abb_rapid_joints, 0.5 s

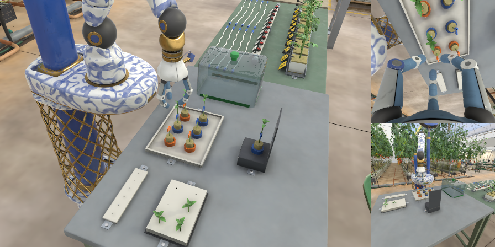R joints -20 7 -34 132 5 42 25, 367 -65 163, 0 0 -100, 74 -67 0, 36, tips 0 -26 146, 22 13 146, -23 13 147. Torso joints 589. Base. Camera 726 -745 719, -32 69 -65, 90 43 3
MoveAbsJ [-20.3,7.2,-33.7,132.0,5.5,42.3,25.0], vmax, fine, tool0;
g_MoveTo 35.7;
Set_thumb [0.0,-25.6,146.3];
Set_index [22.5,13.2,146.4];
Set_middle [-22.6,12.7,146.5];
Set_torso [588.8];
Set_base [0.0,0.0,0.0];

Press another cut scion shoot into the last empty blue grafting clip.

MoveAbsJ [2.3,18.3,-32.4,123.0,14.0,42.2,-23.0], vmax, fine, tool0;
g_MoveTo 35.6;
Set_thumb [0.0,-25.7,146.3];
Set_index [22.5,13.3,146.4];
Set_middle [-22.7,12.7,146.5];
Set_base [0.1,0.1,0.0];
